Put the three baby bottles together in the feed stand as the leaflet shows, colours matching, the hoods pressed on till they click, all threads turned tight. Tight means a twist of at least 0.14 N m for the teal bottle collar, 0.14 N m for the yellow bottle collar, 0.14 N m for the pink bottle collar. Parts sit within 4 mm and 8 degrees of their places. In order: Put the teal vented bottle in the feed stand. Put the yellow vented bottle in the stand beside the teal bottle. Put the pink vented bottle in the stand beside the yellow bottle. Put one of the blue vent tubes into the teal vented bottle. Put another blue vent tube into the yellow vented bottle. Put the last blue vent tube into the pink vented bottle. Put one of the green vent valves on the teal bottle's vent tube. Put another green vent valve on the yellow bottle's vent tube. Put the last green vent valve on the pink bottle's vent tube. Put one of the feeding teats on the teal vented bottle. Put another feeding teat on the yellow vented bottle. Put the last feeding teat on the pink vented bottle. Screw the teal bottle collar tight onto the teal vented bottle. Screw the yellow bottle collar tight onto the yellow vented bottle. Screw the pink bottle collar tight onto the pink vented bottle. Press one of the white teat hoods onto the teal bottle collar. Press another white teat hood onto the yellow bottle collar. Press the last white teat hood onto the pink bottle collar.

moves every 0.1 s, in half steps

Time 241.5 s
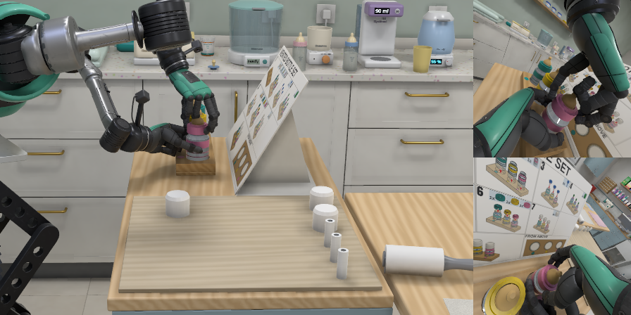C519 R482640701500600500576500435054t510512624i525580625m507581625r490543556l478542552e468569636 L481650700593536508508500400058t514488624i525416626m507414626r490458556l478459551e400601734

R500466500t504491500i499509500m500510500r500497504l501497504 L471488500t501506500i499497500m500498499r500501503l501503504
R503440492i499508500m500507500r500499505l500499504 L454484500r500501505l501501504
R511422476500498500500t502495500m500504500e488450468 L445478496
R525428452500496500500r500500504l500500503e487450441 L445478496r500501505l501500503
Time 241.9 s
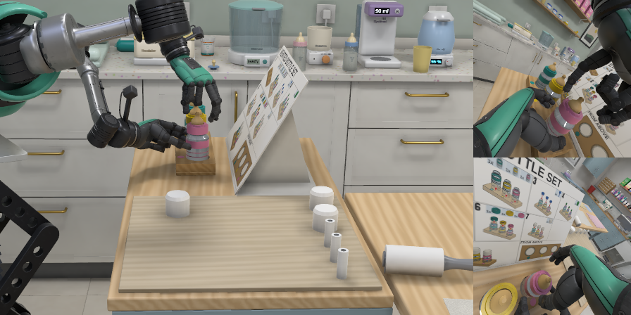C519 R484629699500600500576500435071t514504624i524590625m507590625r490540563l478539557e467563632 L473647699593536508508500400066t515494624i524413626m507412625r490459562l479461556e400599738

R540452426500494500500e490474418 L453482495l500500502
R550480408498492499500r500500502 L471488497l500500502
R555500402498492499500l501500501 L488494497r500500501
R555512402500492500500r500500501 Ll500500501
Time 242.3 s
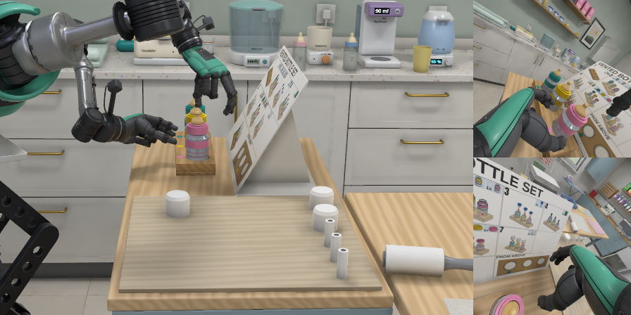C519 R493623681500600500579500439073t515503624i524590625m507590625r490540565l479539559e465561613 L466645699593536508508500400066t515494624i524413626m507412625r490460565l479461559e399598741

R552520405499492502500
R552520405498492499500l500500501
R552522405498492499500
R554522406498492499500
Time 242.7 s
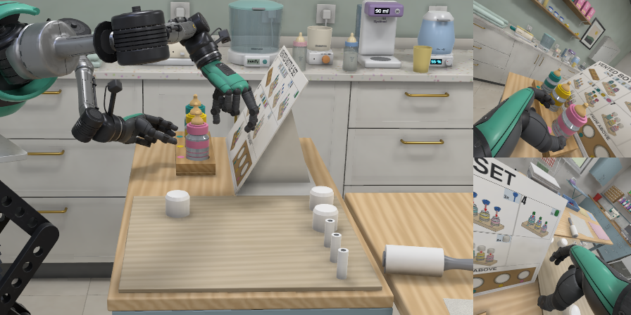C519 R504627661500600500583500444073t515503624i524590625m507590625r490540566l479539560e460570594 L466644699593536508508500400066t515494624i524413626m507412625r490460566l478461559e399598741

R556522407498492499500
R557522408501492498500
R559522409501492498500
R563522410498492499500
